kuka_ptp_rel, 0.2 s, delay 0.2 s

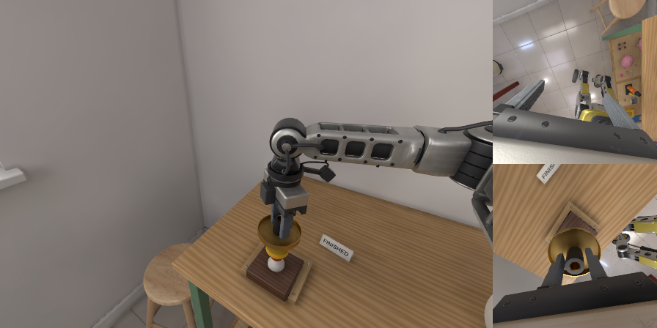R joints 93 61 -93 111 -88 90 150, 409 -266 168, -1 0 -100, -98 18 1, 39. L joints 127 68 -87 125 -55 111 -116, 284 259 358, 0 0 -100, 0 -100 0, 110. Torso joints 418. Base. Camera 122 -40 519, 79 -39 -48, -44 -90 0

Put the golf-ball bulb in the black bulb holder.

R: PTP_REL {A1 1.65, A2 4.13, A3 1.61, A4 0.11, A5 1.56, A6 2.90, A7 -4.54}
L: PTP_REL {A1 0.04, A2 -0.21, A3 0.01, A4 -0.03, A5 0.07, A6 -0.03, A7 0.17}
